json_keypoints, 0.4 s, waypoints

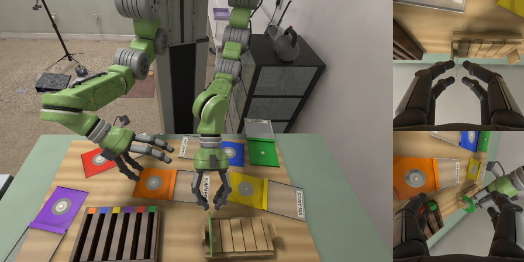R 505 -297 171, 38 62 -69, 26 64 72, 123, tips 18 -69 147, 18 70 147, -18 69 147, -18 -70 147. L 649 -177 128, 67 -24 -71, 34 94 1, 14, tips 18 15 147, 18 -15 147, -18 -15 146, -18 15 147. Base. Camera 832 -314 662, -61 28 -75, 38 93 4
{"right": {"points": [459.5, -370.6, 253.6, 486.5, -342.5, 119.6, 523.8, -250.8, 222.3], "thumb": [17.9, -69.1, 146.7], "index": [18.4, 69.5, 146.9], "middle": [-18.4, 69.1, 146.5], "ring": [-18.4, -69.6, 146.9]}, "left": {"points": [568.8, -148.1, 212.2, 654.7, -160.5, 127.7, 643.1, -192.5, 127.4], "thumb": [18.4, 15.1, 147.0], "index": [18.4, -14.9, 146.7], "middle": [-18.4, -14.7, 146.3], "ring": [-18.4, 14.8, 146.7]}, "base": [0.0, 0.0, 0.000]}

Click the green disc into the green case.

{"right": {"points": [459.7, -369.6, 253.6, 486.7, -341.5, 119.6, 524.0, -249.8, 222.1], "thumb": [17.9, -69.0, 146.8], "index": [18.4, 69.5, 147.0], "middle": [-18.4, 69.5, 146.9], "ring": [-18.4, -69.5, 147.0]}, "left": {"points": [589.8, -157.0, 189.9, 675.5, -170.2, 105.2, 664.0, -202.0, 105.2], "thumb": [18.4, 13.1, 147.0], "index": [18.4, -13.4, 146.8], "middle": [-18.4, -13.7, 146.3], "ring": [-18.4, 13.4, 146.7]}, "base": [0.0, 0.1, 0.000]}
